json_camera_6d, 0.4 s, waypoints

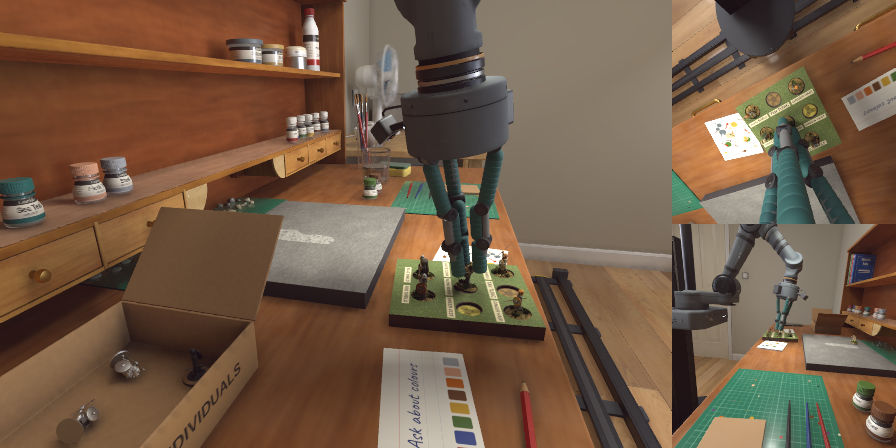R 153 43 460, 21 90 38, 0 39 -92, 12. Base. Camera 245, -2 -95 -32
{"arm": {"position": [0.153, 0.043, 0.460], "rotation": [0.979, -0.189, -0.079, 0.001, 0.392, -0.920], "gripper": 0.012}, "base": [0.000, 0.000, 0.000]}

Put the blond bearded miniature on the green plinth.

{"arm": {"position": [0.149, 0.048, 0.458], "rotation": [0.927, -0.337, -0.163, 0.016, 0.471, -0.882], "gripper": 0.009}, "base": [0.000, 0.000, 0.000]}
